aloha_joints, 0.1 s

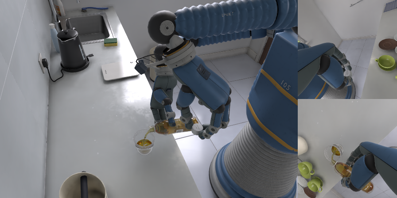R joints 67 30 123 92 87 76 -43, 724 29 977, 0 97 -26, 17 -26 -95, 44, tips 27 41 197, 36 111 199, 7 109 199, -22 108 193. L joints 131 -20 -12 46 -3 -114 137, 705 204 1164, 1 0 -100, 70 -71 0, 21, tips 25 -49 197, 41 -97 199, 10 -95 199, -19 -69 90. Torso joints 198. Camera 972 590 1702, -20 -70 -69, -96 28 0
[2.288, -0.351, -0.201, 0.797, -0.049, -1.983, 2.387, 0.14, 0.025, -0.049, 0.197, 0.041, -0.097, 0.199, 0.010, -0.095, 0.199, -0.019, -0.069, 0.090, 1.175, 0.529, 2.147, 1.602, 1.527, 1.321, -0.750, 0.28, 0.027, 0.041, 0.197, 0.036, 0.111, 0.199, 0.007, 0.109, 0.199, -0.022, 0.108, 0.193, 0.198]

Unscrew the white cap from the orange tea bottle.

[2.288, -0.351, -0.201, 0.798, -0.049, -1.982, 2.387, 0.04, 0.029, -0.077, 0.188, 0.039, -0.082, 0.194, 0.010, -0.083, 0.193, -0.019, -0.069, 0.090, 1.177, 0.527, 2.148, 1.596, 1.535, 1.326, -0.749, 0.19, 0.031, 0.085, 0.182, 0.036, 0.083, 0.191, 0.007, 0.094, 0.195, -0.022, 0.103, 0.192, 0.198]
